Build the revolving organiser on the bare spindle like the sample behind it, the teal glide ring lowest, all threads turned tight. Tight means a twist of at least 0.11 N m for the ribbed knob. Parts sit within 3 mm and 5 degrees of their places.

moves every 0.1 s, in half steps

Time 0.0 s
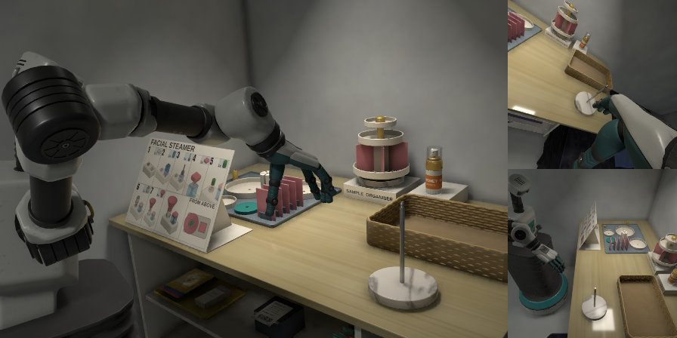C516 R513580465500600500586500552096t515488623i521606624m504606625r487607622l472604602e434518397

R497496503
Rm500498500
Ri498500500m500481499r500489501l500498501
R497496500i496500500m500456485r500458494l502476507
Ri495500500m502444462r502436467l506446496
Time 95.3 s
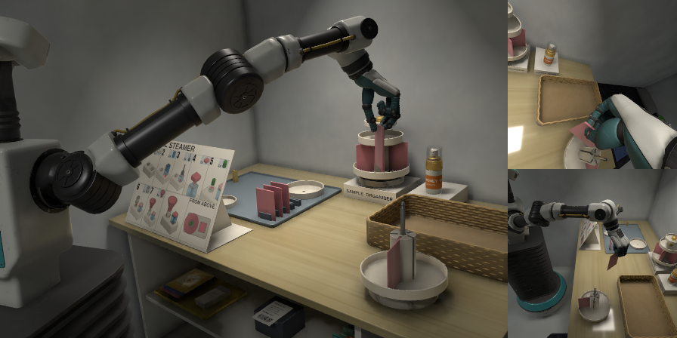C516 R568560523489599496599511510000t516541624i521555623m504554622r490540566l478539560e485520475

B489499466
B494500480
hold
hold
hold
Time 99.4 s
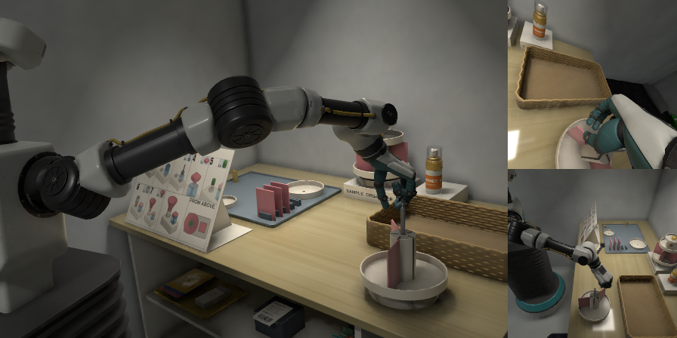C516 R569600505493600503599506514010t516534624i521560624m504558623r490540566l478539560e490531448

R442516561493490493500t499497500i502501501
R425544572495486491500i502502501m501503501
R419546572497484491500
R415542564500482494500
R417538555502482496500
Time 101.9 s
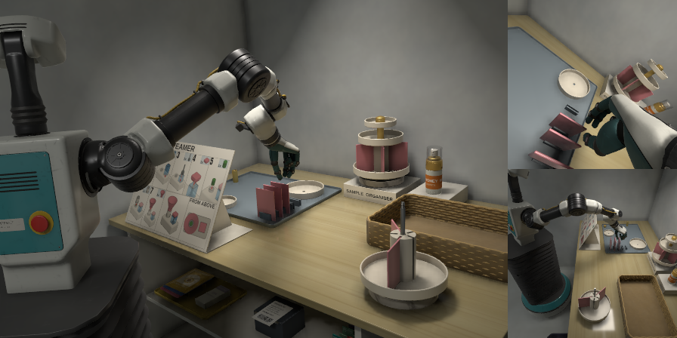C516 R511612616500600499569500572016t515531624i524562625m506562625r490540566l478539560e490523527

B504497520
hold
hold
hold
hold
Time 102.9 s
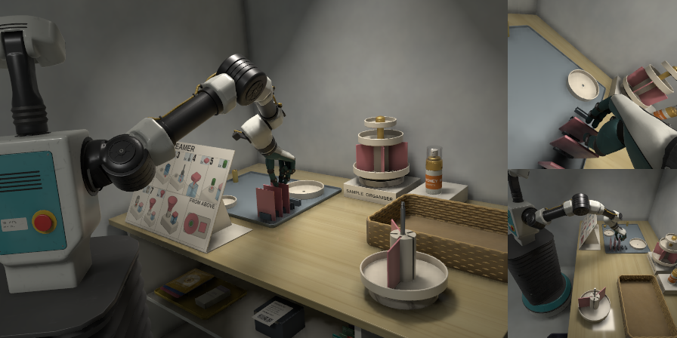C516 R509620619500600499568500574016t515531624i524562625m506562625r490540566l478539560e488526536

R497516497
hold
hold
hold
hold
Rt501508500i498493498m499493497
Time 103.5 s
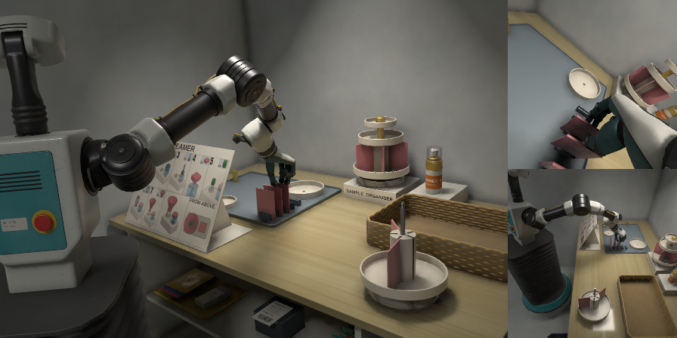C516 R509623619500600500568500574016t515531624i524562625m506562625r490540566l478539560e488527537

hold
Rt501509499i498493498m499493497
Rt502510498i499494498m499494498
Rt502513496i499494497m500494497
Rt502515495i499493497m500493496
Rt502516494
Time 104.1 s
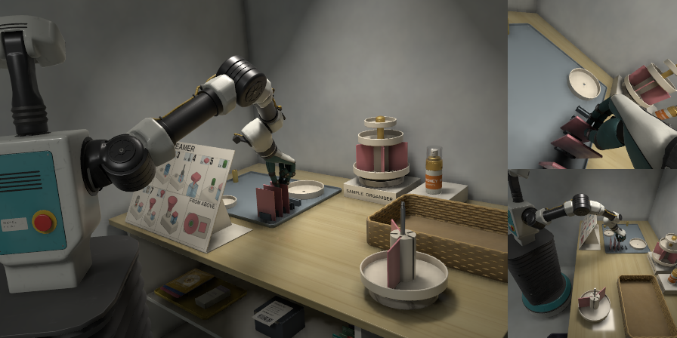C516 R509623619500600500568500574000t516540624i521555623m504554622r490540566l478539560e488527537

Ri499493497
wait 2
R499470499
R499444496
R500418492
R505410482
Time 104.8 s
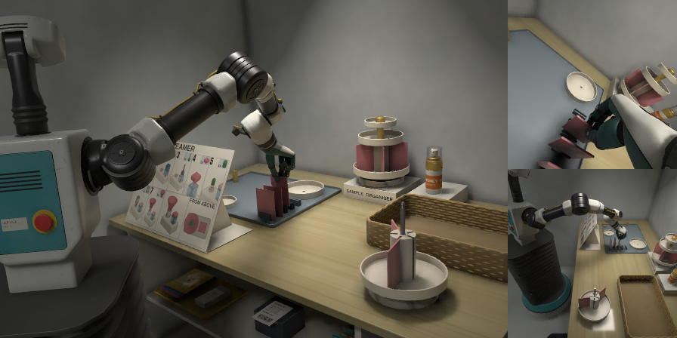C516 R509614619500600500568500574000t516540624i521555623m504553621r490540566l478539560e489524532

R515406469499500499500
R528408465497496497500
R538414488502490496500
R545420518503486494500
R540422534502482493500
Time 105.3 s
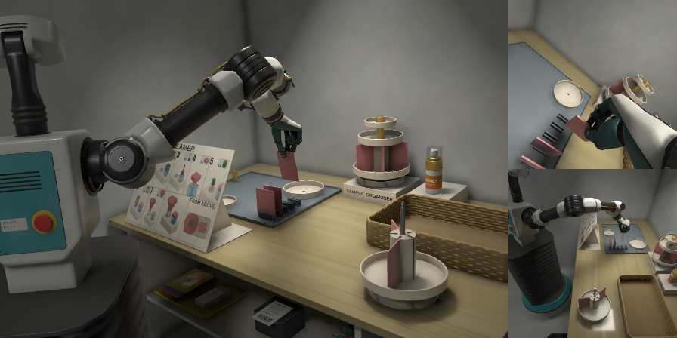C516 R517593616502600501564498577000t516540624i521555623m504553621r490540566l478539560e494522521

R530426532500482492500
R517450517499488493500
R506476503500494497500
hold
hold
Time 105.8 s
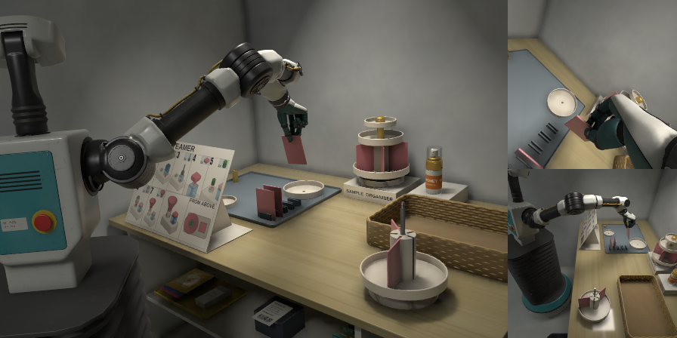C516 R521584621506600500556496583000t516540624i521555623m504553621r490540566l478539560e492520523

hold
hold
R488466478497500506500
R481434457494498514500
R476412443495496518500
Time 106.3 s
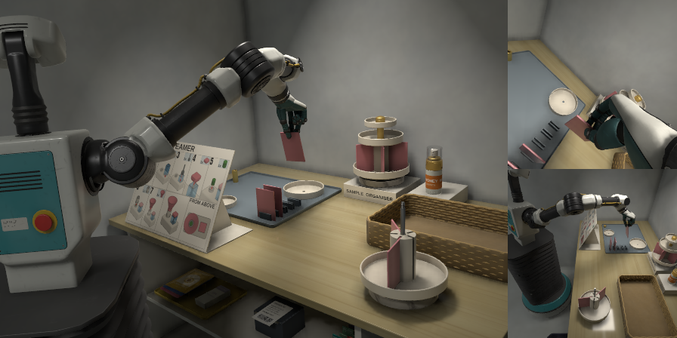C516 R520579618502600499556500583000t516540624i521555623m504553621r490540566l478539560e493519519

R476414440495494521500
R477416441497492520500
R479422446495492518500
R484448463497494511500
R492474483
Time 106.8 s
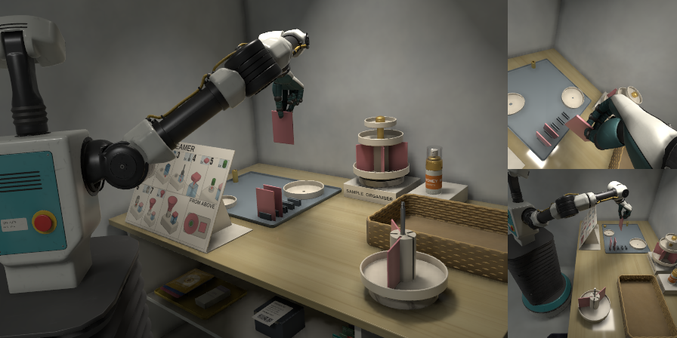C516 R515561605488599496551510586000t516540624i521555623m504553621r490540566l478539560e496518508

hold
hold
hold
hold
hold
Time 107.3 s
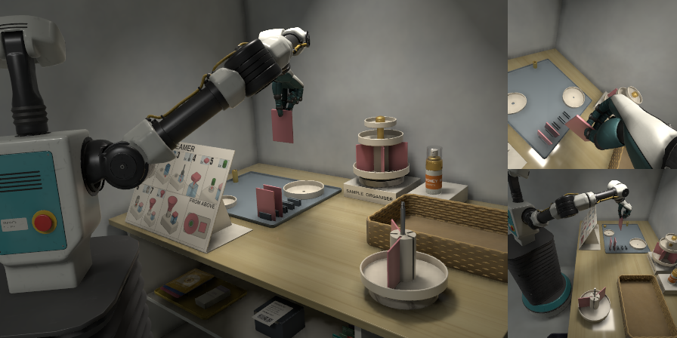C516 R515560605487599495551510586000t516540624i521555623m504553621r490540566l478539560e496518508

B497499499
B493496497
B487493495
B482491493
R500496492 B477488490
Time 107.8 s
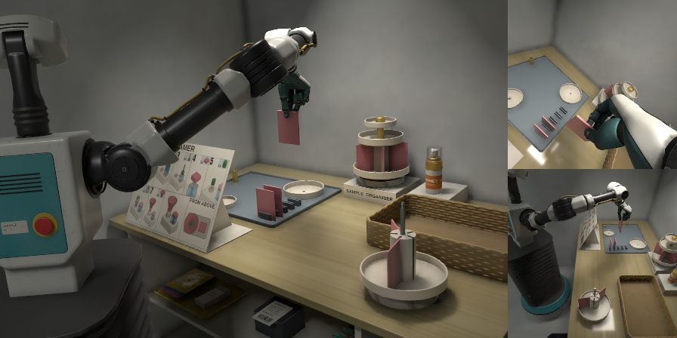C516 R520560597487599495552511585000t516540624i521555623m504553621r490540566l478539560e499518501

B472486488
B468484487
B464482486
B461480484
B457479482
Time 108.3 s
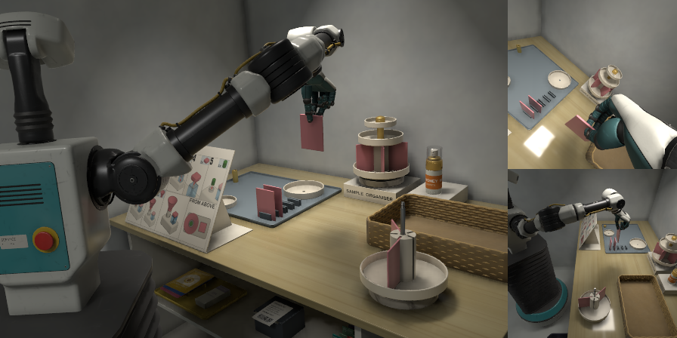C516 R535560571487599496556511582000t516540624i521555623m504553621r490540566l478539560e509518478

B455478481
B454477481
B452476480
B452476480
B452476480
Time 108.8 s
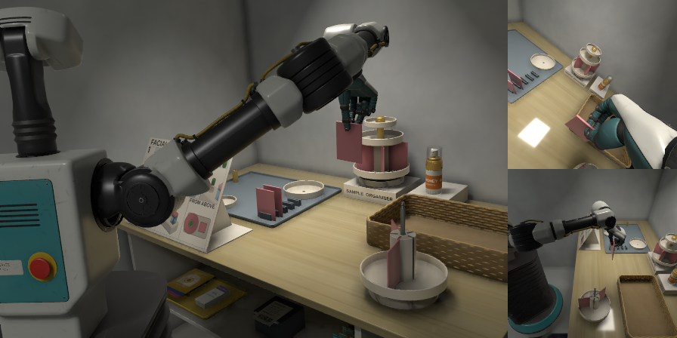C516 R555560535487599497562510578000t516540624i521555623m504553621r490540566l478539560e521518445

B453476481
B454477482
B455478482
B458480483
B462481484
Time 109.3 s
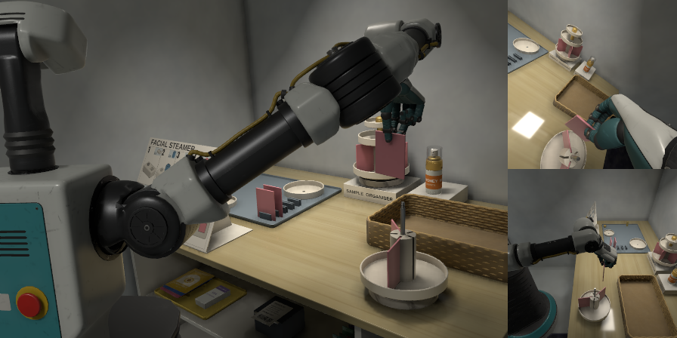C516 R569560503487599498567510574000t516540624i521555623m504553621r490540566l478539560e531518412

B466483485
B469484487
B473486489
B478489491
B483492493
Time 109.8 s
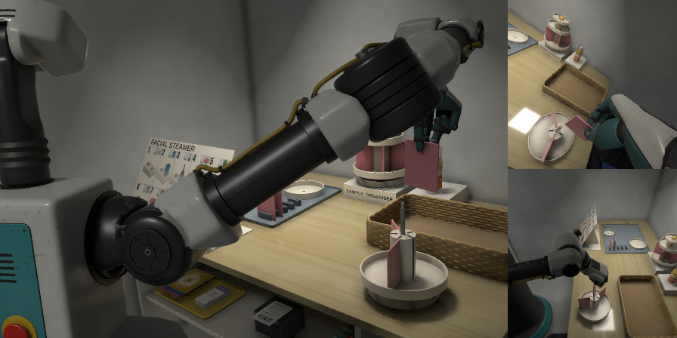C516 R578560477487599499570510570000t516540624i521555623m504553621r490540566l478539560e536518389

B489494495
B494497498
hold
hold
hold
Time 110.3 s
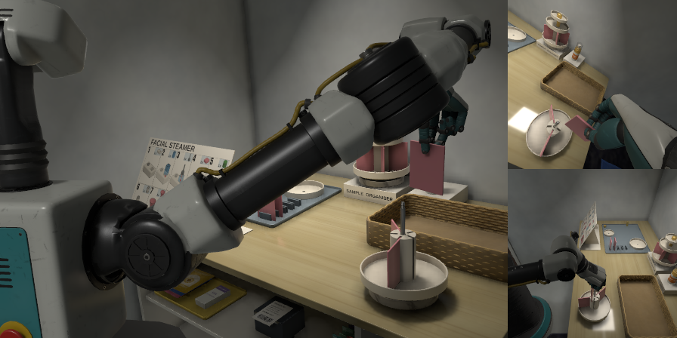C516 R579560474487599499571510570000t516540624i521555623m504553621r490540566l478539560e537518385

hold
hold
hold
hold
hold
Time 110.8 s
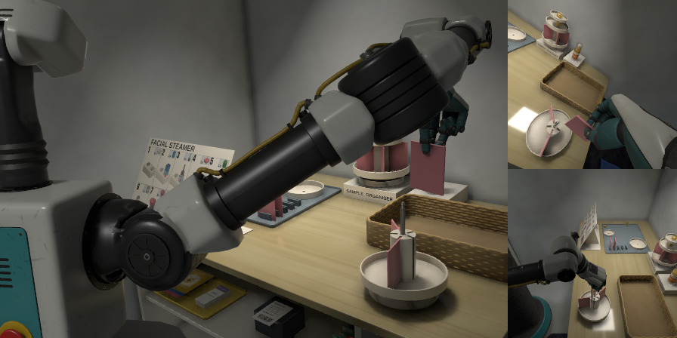C516 R579560474487599499571510570000t516540624i521555623m504553621r490540566l478539560e537518385

R497520500501500501500
R499544499
R500564497501502504500
R500568497
R497570497500500500500
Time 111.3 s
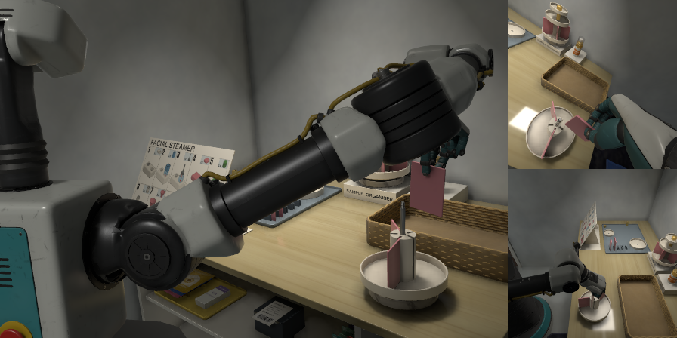C516 R580571474484599500571511570000t516540624i521555623m504553621r490540566l478539560e540524384

R496570498
R496566498
R496564498
R497550497
R497540497
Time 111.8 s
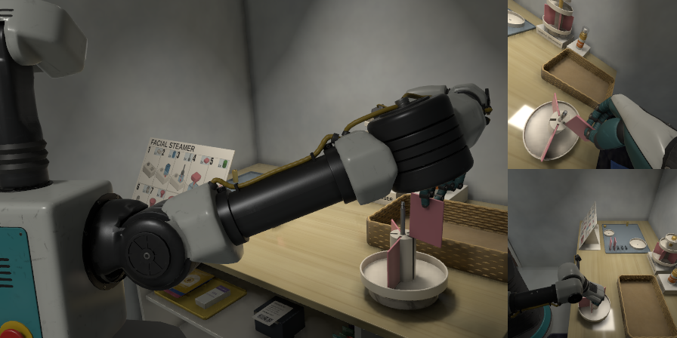C516 R580588474485599499571511570000t516540624i521555623m504553621r490540566l478539560e544533382

R494546500
R493564501
R493574504
R496572504
R494562503
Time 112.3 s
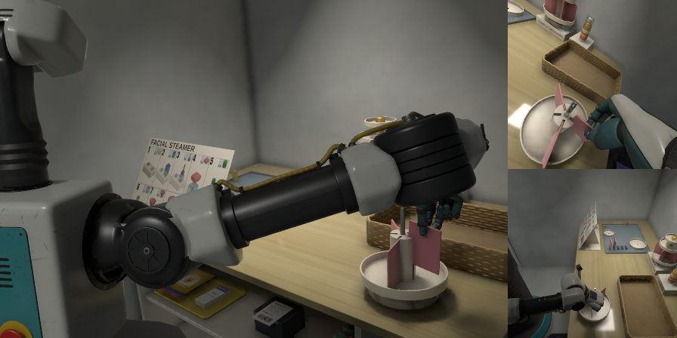C516 R579606475485599499571511570000t516540624i521555623m504553621r490540566l478539560e545538384

R494548500499500499500
R494534500497500497500
R496526501496500496500
R496514501
hold
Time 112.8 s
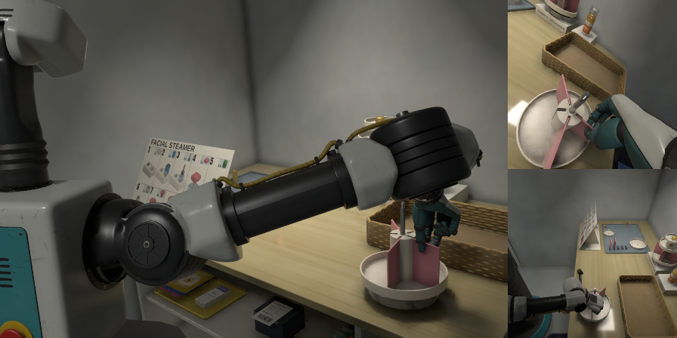C516 R579614476487599497571512570000t516540624i521555623m504553621r490540566l478539560e545538388

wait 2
Rt501508497i500496498m500497499
Rt499500500i500499500m500499500
R496494498t500498500i500502500m500502500
R496488498t500497500i500503500m500504500
R497458497m500503500
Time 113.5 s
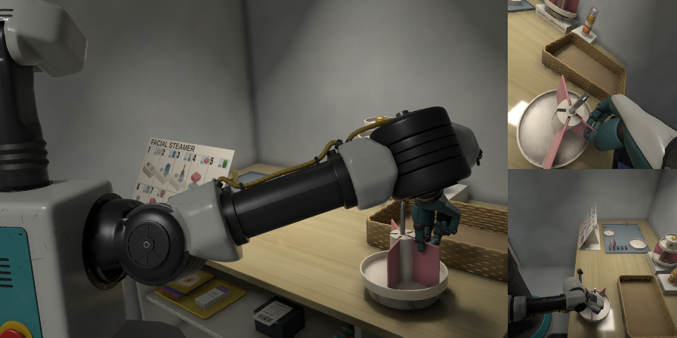C516 R579612476487599497571512570004t516537624i521557623m504556621r490540566l478539560e545538387

R496424493499502499500
R498406480497508500500t500495500i501501501m501501502
R498404466497512500500t499495500i502502502m501503503
R501402469502518496500i502503502m502504503
R500400486506522489500m501504502
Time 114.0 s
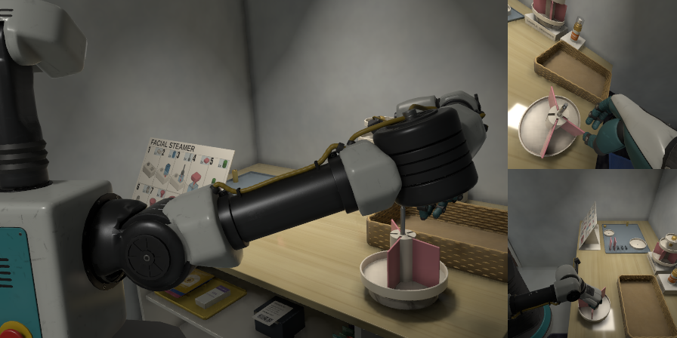C516 R579591471488599498577510563013t516532624i523561625m505560624r490540566l478539560e545536380

R499416525510522482500m501503501
R494440558512516480500i501501500
R493470554507508485500
R496488528504504493500
hold
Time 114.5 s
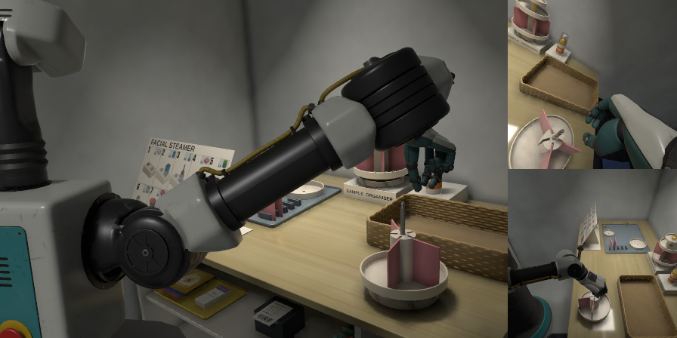C516 R579581480500600505584497555015t515532624i524562625m506562625r490540566l478539560e539521387

hold
hold
hold
R494494500
R494496500
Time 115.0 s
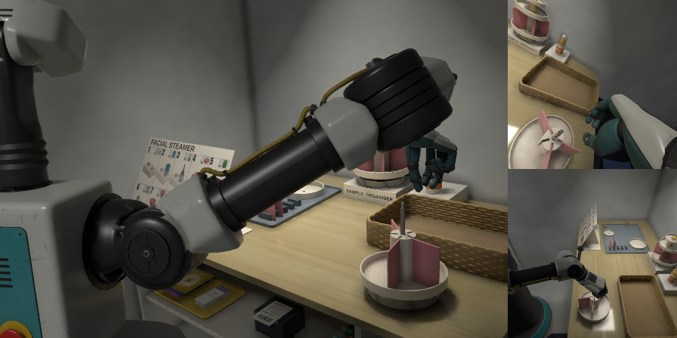C516 R579581480500600506584497555015t515532624i524562625m506562625r490540566l478539560e539521387

hold
hold
hold
B501501500
B505503502
B512506505
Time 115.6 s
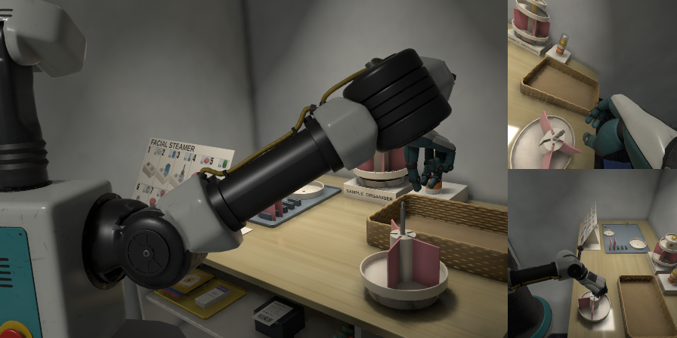C516 R578581481499600506584497555015t515532624i524562625m506562625r490540566l478539560e538521388

B518509508
B524512510
B529515512
B534518514
B538520516
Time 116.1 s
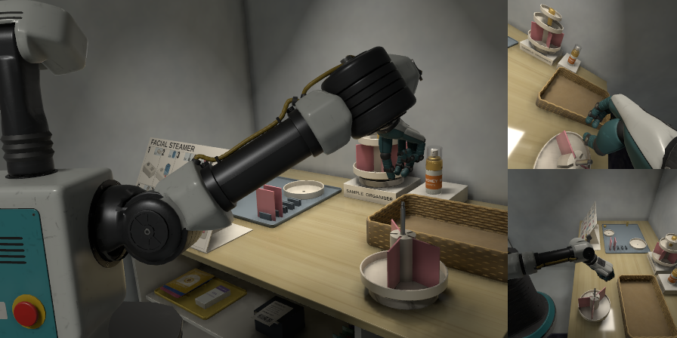C516 R571581501499600506581497558015t515532624i524562625m506562625r490540566l478539560e534521407

B542522518
B545524519
B548526520
B550527521
B550526521
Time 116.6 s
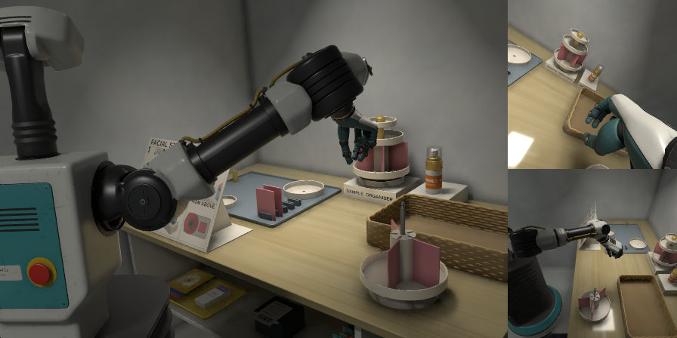C516 R553581542499600505577497564015t515532624i524562625m506562625r490540566l478539560e525521442

B551527521
B550527521
B549527521
B546524520
B545523519
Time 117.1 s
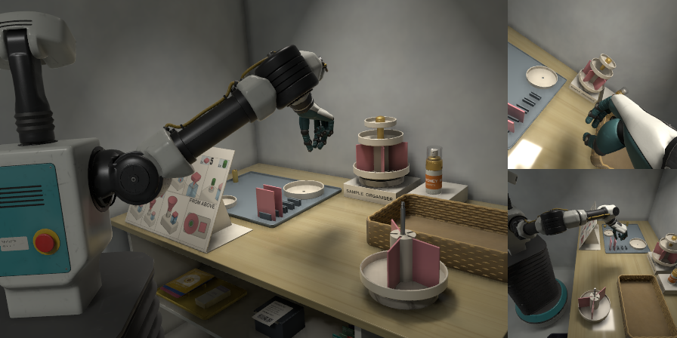C516 R532581580499600505571497570015t515532624i524562625m506562625r490540566l478539560e512521478

B542522518
B537520516
B533517514
B527514511
B523512509
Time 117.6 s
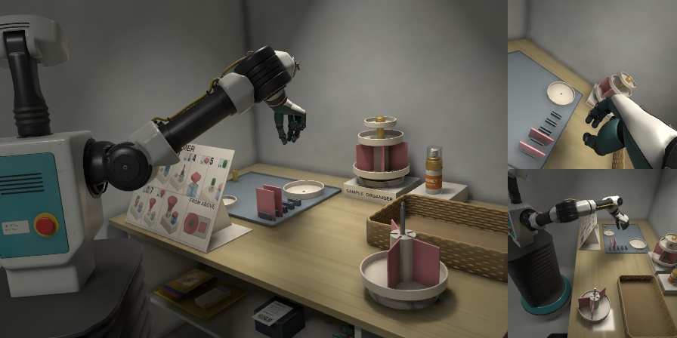C516 R517581605498600505568497574015t515532624i524562625m506562625r490540566l478539560e501521503

B517509507
B511505505
hold
hold
hold
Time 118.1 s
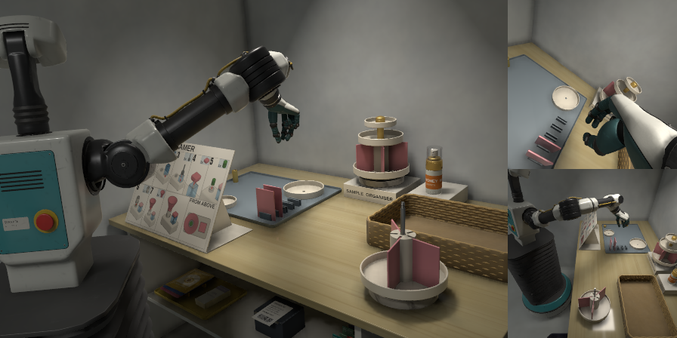C516 R513581610498600505567497574015t515532624i524562625m506562625r490540566l478539560e498522510

hold
hold
hold
hold
hold
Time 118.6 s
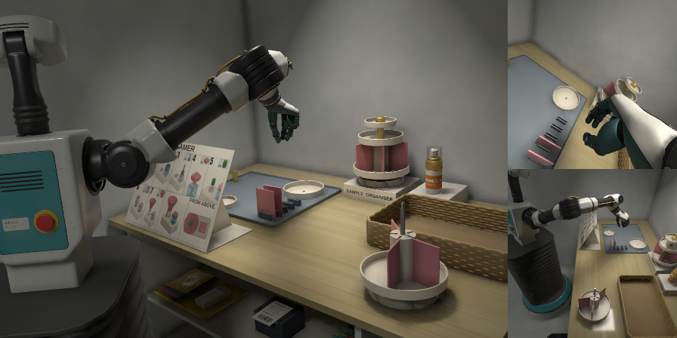C516 R513581611498600505567497574015t515532624i524562625m506562625r490540566l478539560e498521511

hold
R483536502496500498500
R469576508494500497500
R460604510494500497500
R460604510496502498500
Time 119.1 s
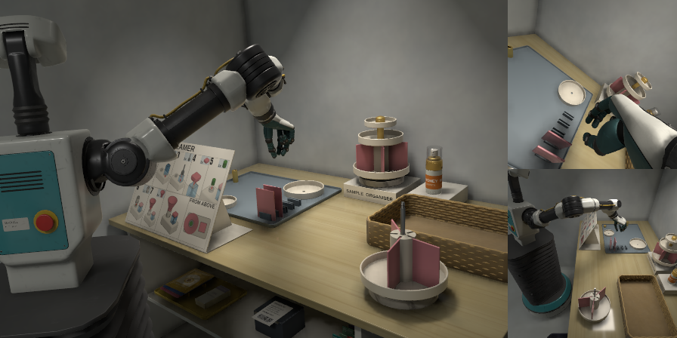C516 R508596612500600502567499574015t515532624i524562625m506562625r490540566l478539560e496521516

R459604506
R460594505497500500500
R470562501
hold
hold
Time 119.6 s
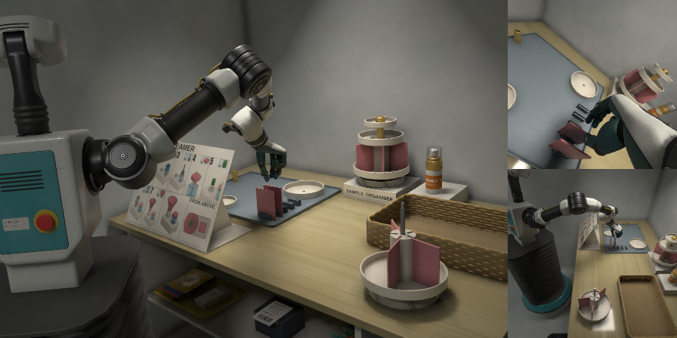C516 R502612614500600500567500574015t515532624i524562625m506562625r490540566l478539560e491521527

hold
hold
hold
hold
hold
R500496497
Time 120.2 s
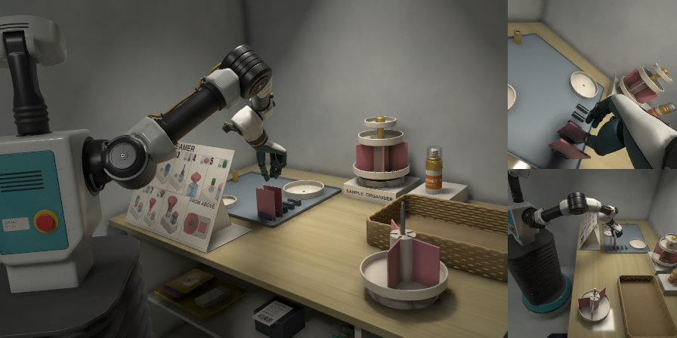C516 R502612613499600500567500574015t515532624i524562625m506562625r490540566l478539560e491521527

hold
R500496497
hold
R499496499
hold
R499500499
R497526497500502497500
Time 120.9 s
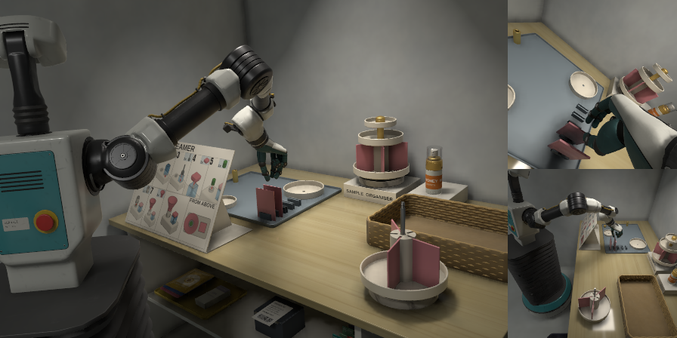C516 R502612613499600500567500574015t515532624i524562625m506562625r490540566l478539560e491522527

R499550496
R499554496
R499536499
R499514499
R497502497
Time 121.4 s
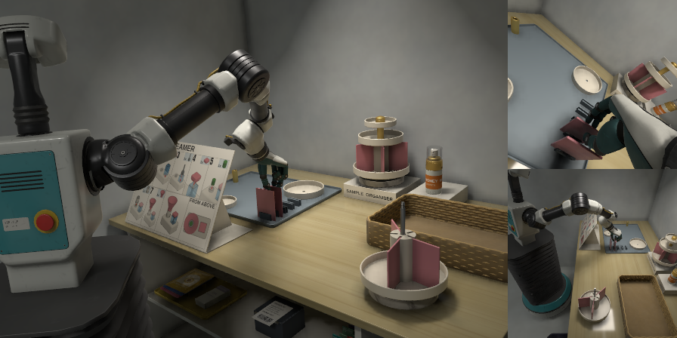C516 R503622613500600500568500574015t515532624i524562625m506562625r490540566l478539560e489524533

hold
hold
hold
Rt501509499i498493498m499493497
hold
Rt501509499i498493498m499493497
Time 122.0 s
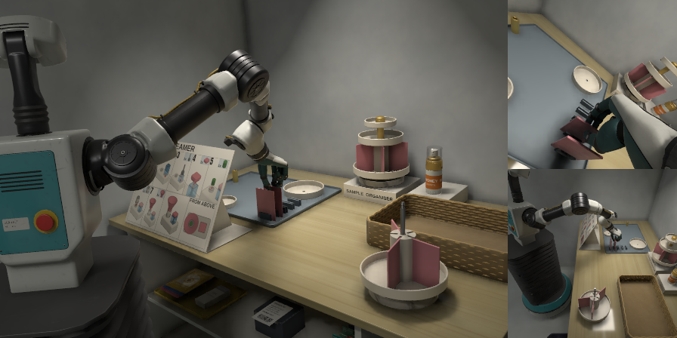C516 R502622613501600500568500574004t516538624i522557624m505557623r490540566l478539560e489524533

Rt501509498i499494498m499494497
Rt501511498i498494498m499494497
Rt501512496i498493497m500493496
Rt501515495
hold
Ri501493497
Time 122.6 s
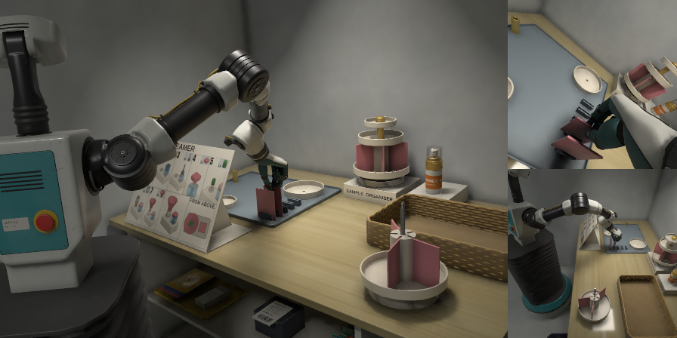C516 R502622613500600500568500574000t516541624i520555623m504555622r490540566l478539560e489524533

hold
hold
R499466499
R499436499500502500500
R502416496500508500500
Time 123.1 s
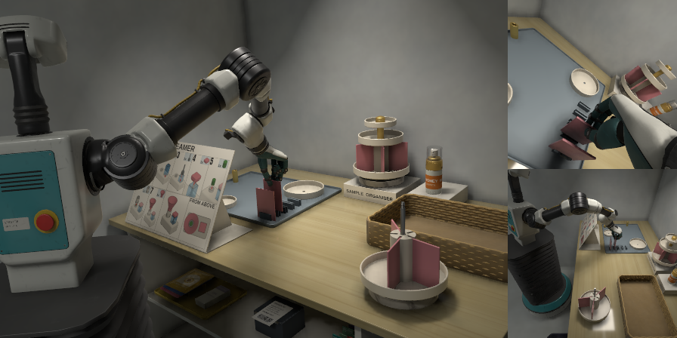C516 R503615613500600500568500573000t516541624i522555623m504554621r490540566l478539560e490522530

R503418492500516500500
R509432489500526503500
R513446488500534503500
R516456485498540504500
R516456482500542503500
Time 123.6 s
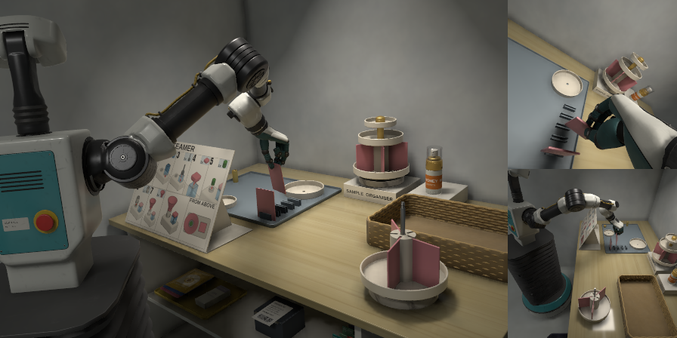C516 R506601611498600500585502553000t516540624i522555623m504554621r490540566l478539560e489517526

R516456479499542501500
R515458478499542501500
R513458476500542503500
R512460475500542503500
R513458473501542501500
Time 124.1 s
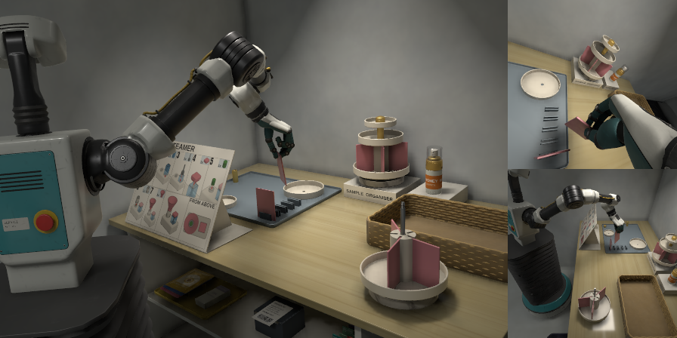C516 R510592606496600501598504520000t516540624i522555623m504554621r490540566l478539560e487513525

R511460473500540500500
R509460472500542500500
R508460470500542503500
R509460469501542501500
R509460469501540501500
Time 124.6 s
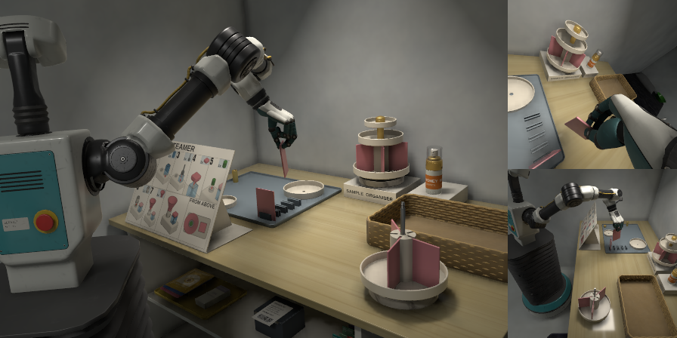C516 R512584600495600503599505488000t516540624i522555623m504554621r490540566l478539560e485511524

R508460468500542500500
R505460468500542500500
R505460468500542500500
R505460468501540501500
R505460468501540501500
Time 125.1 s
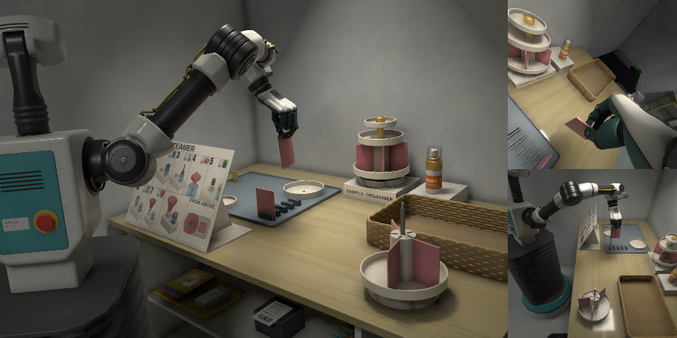C516 R515574592496600506587506452000t516540624i522555623m504554621r490540566l478539560e484509523

R504462466501540501500
R504462466501542501500
R504460466501542501500
R504460466501542501500
R504460466501540501500
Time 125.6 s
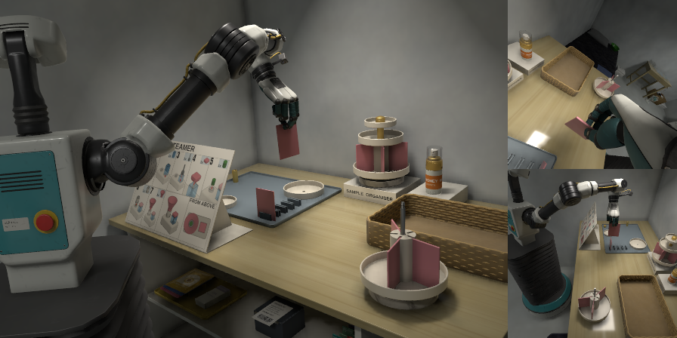C516 R516566585497600508568508427000t516540624i522555623m504554621r490540566l478539560e485509522

R502460465501540501500
R501462466501540501500
R501472477500528500500
hold
R497496497
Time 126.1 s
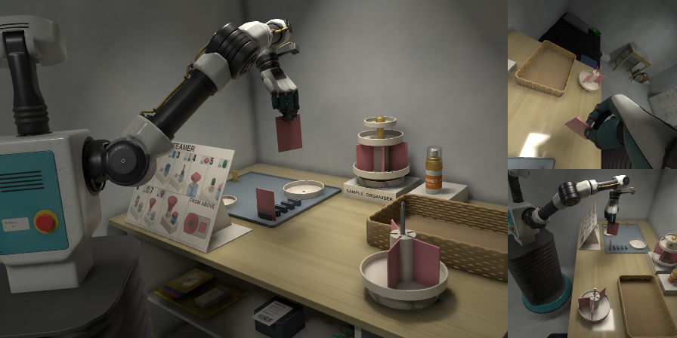C516 R517560579499600510546509412000t516540624i522555623m504554621r490540566l478539560e485509521

hold
hold
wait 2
B502500494
B505500484
B510501472
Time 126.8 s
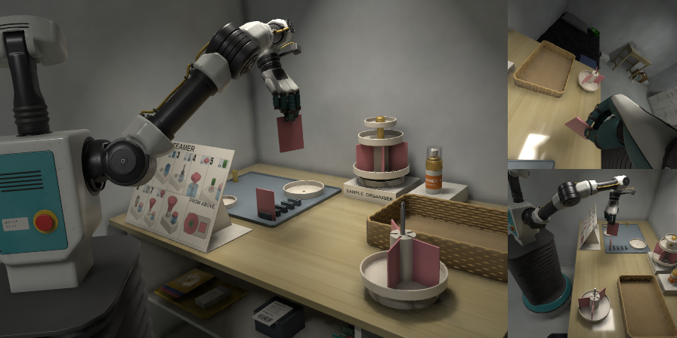C516 R519560577499600509545509411000t516540624i522555623m504554621r490540566l478539560e486509520

B514501460
B517501450
B519501441
B522501433
B524500427
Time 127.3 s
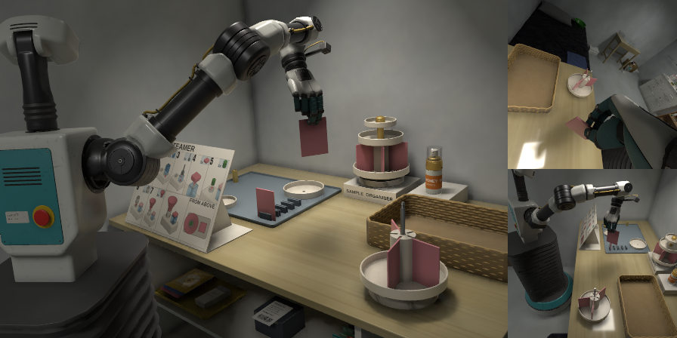C516 R534560559501600509527509404000t516540624i522555623m504554621r490540566l478539560e491509508

B526500424
B527500421
B527501419
B526501422
B525501425
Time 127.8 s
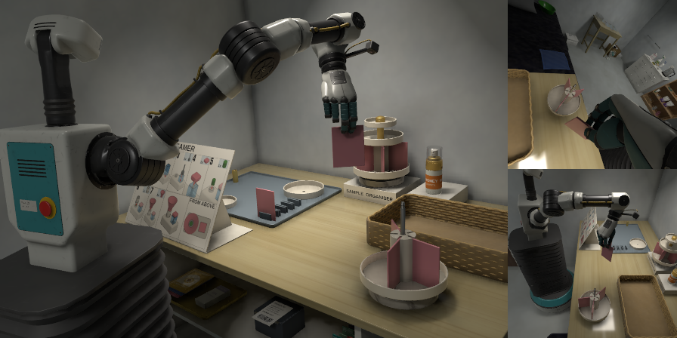C516 R550560530503600509501509400000t516540624i522555623m504554621r490540566l478539560e495509490

B524500429
B521500436
B518500444
B515501453
B512501464
